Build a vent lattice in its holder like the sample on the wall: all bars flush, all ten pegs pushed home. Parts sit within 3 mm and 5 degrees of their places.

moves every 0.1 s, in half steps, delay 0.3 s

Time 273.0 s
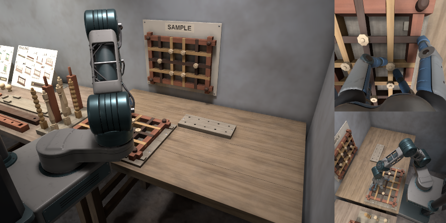C529 R443640494500600500596500529027t500477656i597500656m500524656r402500655e453531437

R500412500i514500490r486500490
R501406496i510500492r489500492
R501408494t500499500i505500496m500501500
R499422488i503500497r497500497
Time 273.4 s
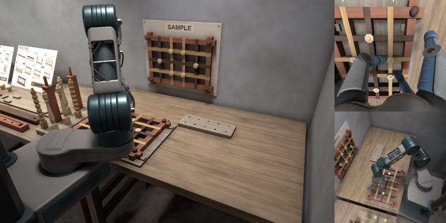C529 R443627494500600501596500529038t500472657i616500645m500528657r384500645e454526431

R500438482
R503464475
R502488471
R500500480
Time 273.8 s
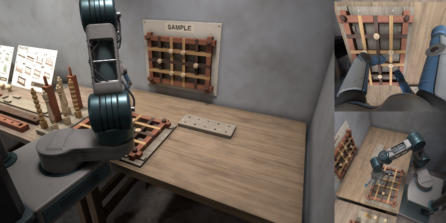C529 R443609492500600501596500529040t500471657i623500639m500529657r377500639e456522423

hold
hold
hold
hold
